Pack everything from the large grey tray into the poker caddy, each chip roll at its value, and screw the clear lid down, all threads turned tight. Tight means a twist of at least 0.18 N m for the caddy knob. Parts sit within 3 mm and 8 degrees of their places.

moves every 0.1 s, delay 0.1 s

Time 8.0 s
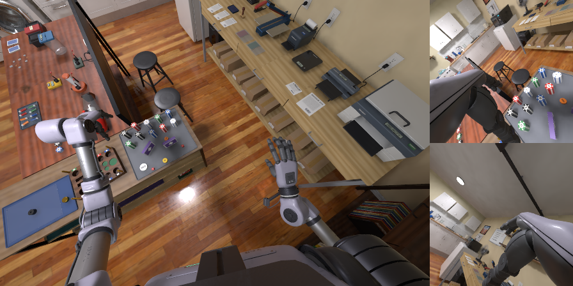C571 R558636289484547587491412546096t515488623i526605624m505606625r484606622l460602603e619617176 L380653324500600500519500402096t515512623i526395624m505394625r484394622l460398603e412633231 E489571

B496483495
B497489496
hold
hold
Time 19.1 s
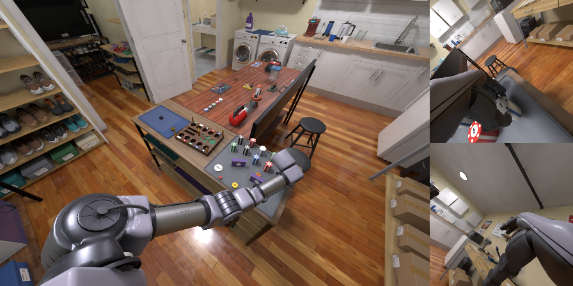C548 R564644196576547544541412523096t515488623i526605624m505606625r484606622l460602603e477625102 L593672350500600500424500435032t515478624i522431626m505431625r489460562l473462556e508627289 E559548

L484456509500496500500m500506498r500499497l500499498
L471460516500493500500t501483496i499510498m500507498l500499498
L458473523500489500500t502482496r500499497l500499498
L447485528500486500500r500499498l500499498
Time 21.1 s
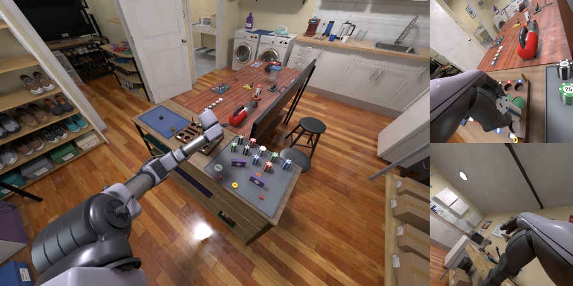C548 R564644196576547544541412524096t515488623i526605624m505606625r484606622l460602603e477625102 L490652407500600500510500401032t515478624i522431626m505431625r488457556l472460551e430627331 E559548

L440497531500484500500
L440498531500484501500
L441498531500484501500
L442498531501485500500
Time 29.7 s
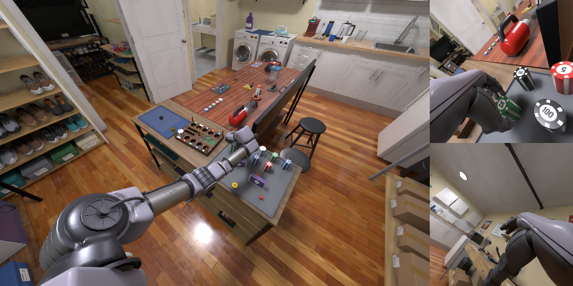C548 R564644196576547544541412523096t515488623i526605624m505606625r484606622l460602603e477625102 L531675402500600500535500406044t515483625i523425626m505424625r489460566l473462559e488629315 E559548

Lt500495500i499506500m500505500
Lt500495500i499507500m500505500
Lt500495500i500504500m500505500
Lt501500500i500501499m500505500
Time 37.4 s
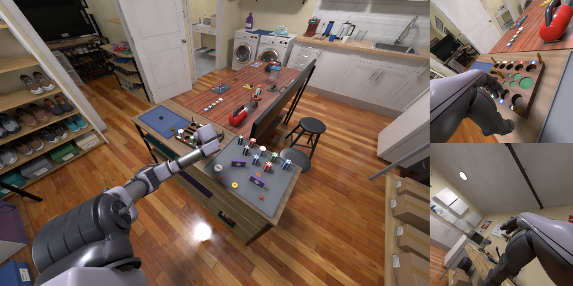C548 R564644196577547544541412523096t515488623i526605624m505606625r484606622l460602603e477625102 L490662386500600501535501406057t515489624i524417625m505417625r489460566l473462560e435642317 E559548

L540513453
L535521458
L526530469
L517535480
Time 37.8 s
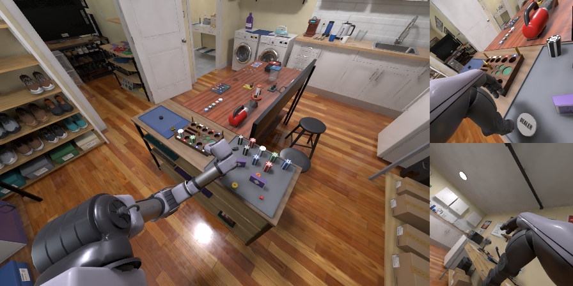C548 R564644196577547544541412523096t515488623i526605624m505606625r484606622l460602603e477625102 L504670369500600500535500406057t515489624i524417625m505417625r489460566l473462560e453653299 E559548

L508532491
L503526496
L501515499
hold
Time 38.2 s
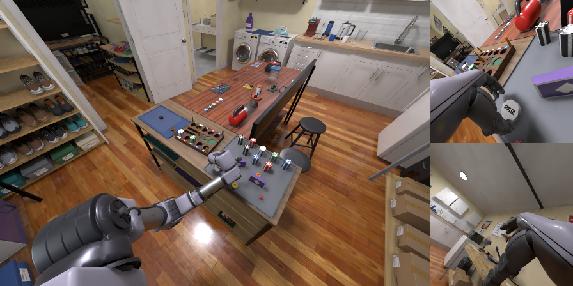C548 R564644196576547544541412523096t515488623i526605624m505606625r484606622l460602603e477625102 L506680366500600500535500406057t515489624i524417625m505417625r489460566l473462560e454655293 E559548

hold
hold
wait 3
L499505500500501500500
L499510500
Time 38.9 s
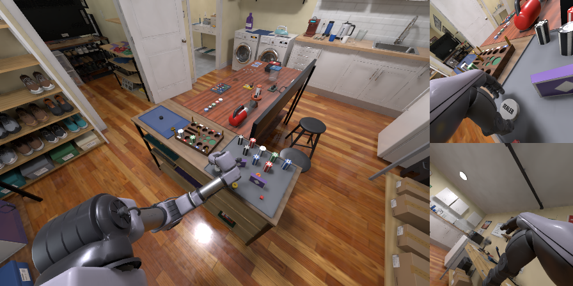C548 R564644196576547544541412523096t515488623i526605624m505606625r484606622l460602603e477625102 L506682366500600500535500406057t515489624i524417625m505417625r489460566l473462560e453655293 E559548

L500513500
L500512500
L500507500
L500503500
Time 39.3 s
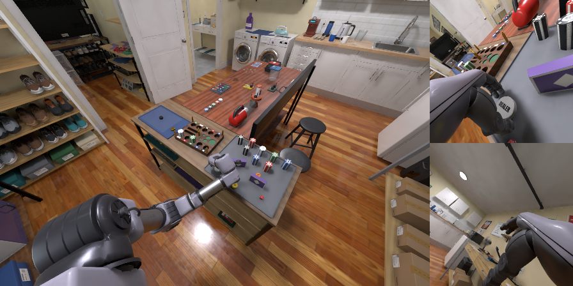C548 R564644196576547544541412523096t515488623i526605624m505606625r484606622l460602603e477625102 L506685366500600500535500406057t515489624i524417625m505417625r489460566l473462560e453655292 E559548

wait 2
Lt500497500i500502500m500502500
Lt500494500i500505500m500505500
hold
Lt500495500i500505500m500505500
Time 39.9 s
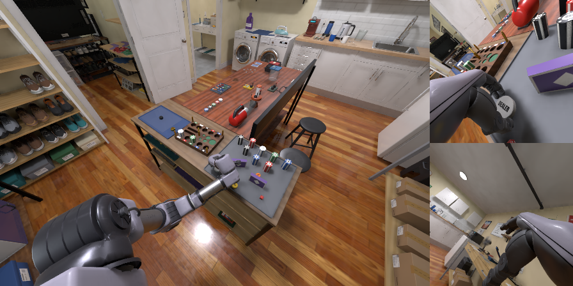C548 R564644196576547544541412523096t515488623i526605624m505606625r484606622l460602603e477625102 L506685366500600500535500406048t515484624i523421625m505421625r489460566l473462560e453655292 E559548

Lt500496500i500505500m500505500
Li500505500m500505500
Lt500502500i500499500m500501500
Lt501496500i500501500m500501500
Lt501491499i500503499m500502499r500500497l500500498
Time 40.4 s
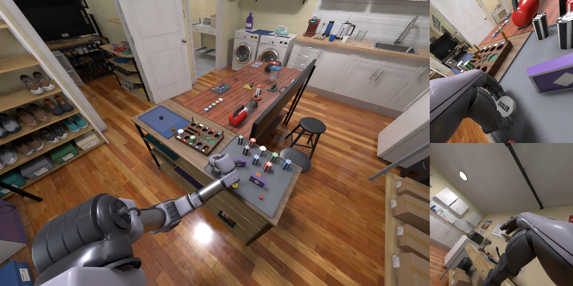C548 R564644196576547544541412523096t515488623i526605624m505606625r484606622l460602603e477625102 L506685366500600500535500406045t515484624i523424625m505425625r489460566l473462560e453655292 E559548

Lt501487498i500506499m500504499
L500498500t501489498r500500497l500500497
L500491501t500489498i499507499m500506498r500500497
L499483505l500500498
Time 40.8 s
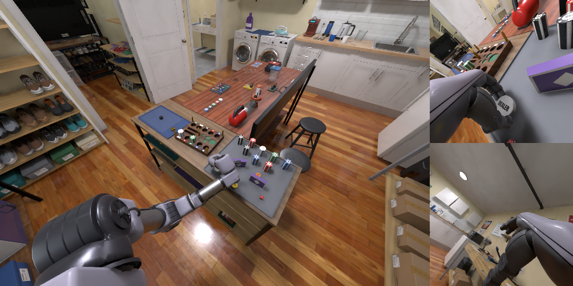C548 R564644196576547544541412523096t515488623i526605624m505606625r484606622l460602603e477625102 L506685366500600500535500406042t515481624i523424625m505425625r489459563l473462557e453655292 E559548

L497474516m500506499r500500497l500500498
L494470529r500499497l500500498
L492473545
L489481557r500499497l500499498
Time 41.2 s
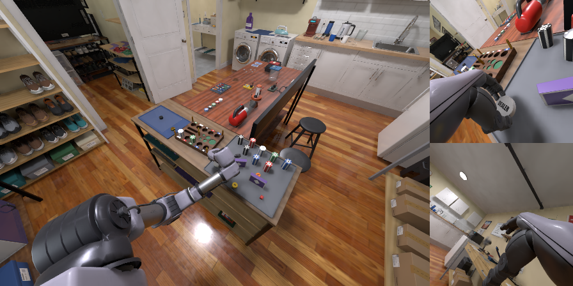C548 R564644196576547544541412523096t515488623i526605624m505606625r484606622l460602603e477625102 L504675374500600500535500406042t514482624i523425625m505425625r488459559l473462555e452650304 E559548

L487486562
L487487564
L488490561t501489498r500499499l500499498
L489495555
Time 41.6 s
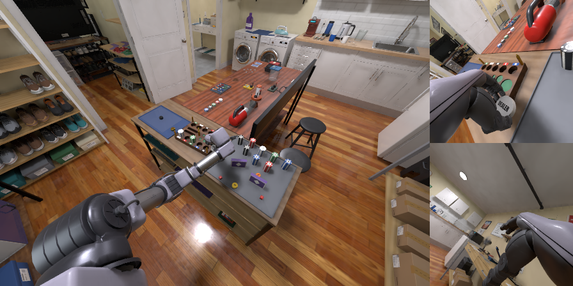C548 R564644196576547544541412523096t515488623i526605624m505606625r484606622l460602603e477625102 L500669400500600499535499406041t514482624i523425625m505425625r488458556l473461553e454639320 E559548

L491508540
L495520524
L499523508
L501517502
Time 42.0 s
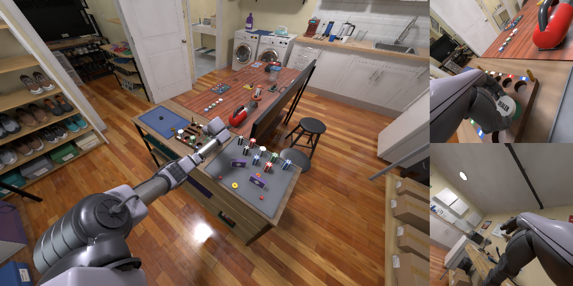C548 R564644196576547544541412523096t515488623i526605624m505606625r484606622l460602603e477625102 L497674414500600499535499406042t514482624i523425625m505425625r488457556l472460551e458634324 E559548

L501508500
hold
hold
hold
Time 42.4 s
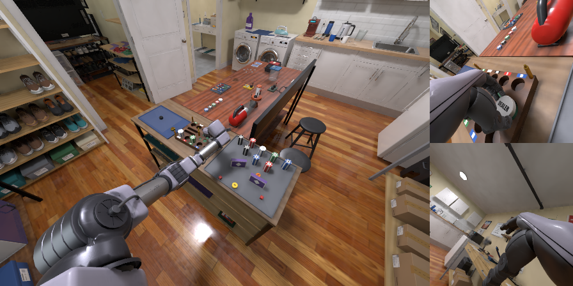C548 R564644196576547544541412523096t515488623i526605624m505606625r484606622l460602603e477625102 L497676415500600500535500406042t514482624i523425625m505425625r488457556l472460551e458635324 E559548

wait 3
L500501500
L500503500
L500504500
L500504500
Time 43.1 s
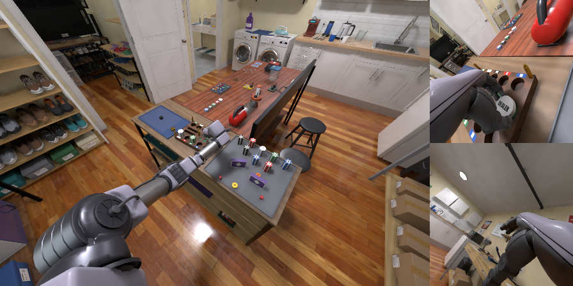C548 R564644196576547544541412523096t515488623i526605624m505606625r484606622l460602603e477625102 L497677415500600500535500406042t514482624i523425625m505425625r488457556l472460551e459635323 E559548

hold
L501501501
L500500501
Lt502489498l500499500
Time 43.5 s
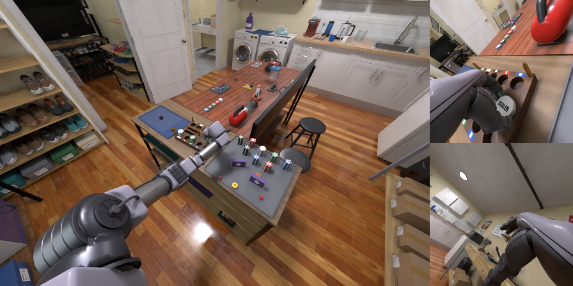C548 R564644196576547544541412523096t515488623i526605624m505606625r484606622l460602603e477625102 L497678415500600500535500406042t514482624i523425625m505425625r488457556l472460551e459635323 E559548

L498500500
L499501499
hold
L500500498
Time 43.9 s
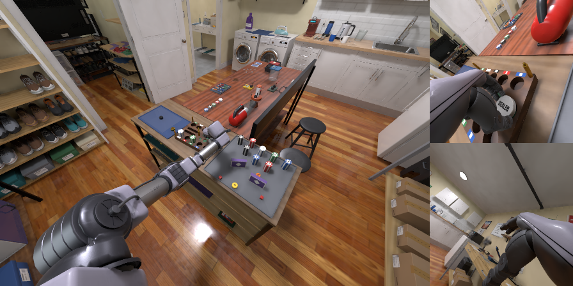C548 R564644196576547544541412523096t515488623i526605624m505606625r484606622l460602603e477625102 L497678415500600500535500406042t515482624i523425625m505426625r488457556l472460551e458635323 E559548

L500500499
L501500499
L502501500
L502500501
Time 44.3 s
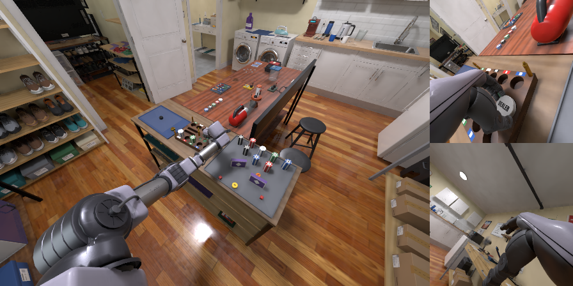C548 R564644196576547544541412523096t515488623i526605624m505606625r484606622l460602603e477625102 L497678414500600500535500406041t516482624i523425625m505426625r488457556l472460551e459636323 E559548

hold
L500500501
hold
L499501500
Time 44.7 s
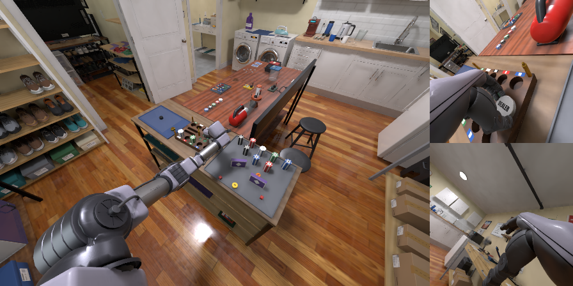C548 R564644196576547544541412523096t515488623i526605624m505606625r484606622l460602603e477625102 L497678415500600500535500406041t515482624i523425625m505426625r488457556l472460551e459635323 E559548

hold
hold
Lt500488498i500506499
hold
